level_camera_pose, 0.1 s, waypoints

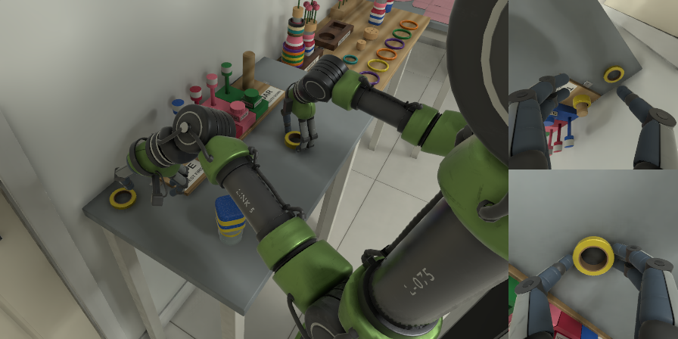R 131 672 758, 0 100 0, 47 0 -88, 53, tips 0 -36 145, 12 35 147, -12 34 146. L -183 581 503, -23 93 29, -97 -19 -15, 68, tips 0 43 145, 12 -42 147, -12 -42 147. Base. Camera 689, 2 72 69, 100 -3 0
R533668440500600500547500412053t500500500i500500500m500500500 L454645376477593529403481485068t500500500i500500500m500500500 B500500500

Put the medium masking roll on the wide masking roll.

R533662440500600500547500412036t500512498i500490498m500490499 L454645376477593529403481485067i500499500m500499500
